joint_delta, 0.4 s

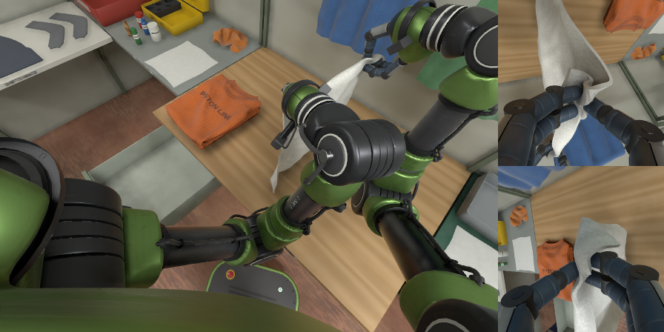R joints 2 43 130 44 -101 159, 597 -127 1249, 52 26 -81, -46 -72 -52, 0, tips 0 -8 143, 12 8 145, -12 9 145. L joints -57 32 135 -89 -105 -127, 460 -6 1215, 74 1 -68, 35 85 40, 1, tips 0 10 143, 12 -7 144, -12 -9 145. Torso joints 568. Base. Head 15 60. Camera 98 16 1557, 48 13 -87, 26 -97 0

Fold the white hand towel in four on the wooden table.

R501525499505494513500t500503498i500498499m500497499 L496530493481505478499t500487494i500509496m500510496 E500500
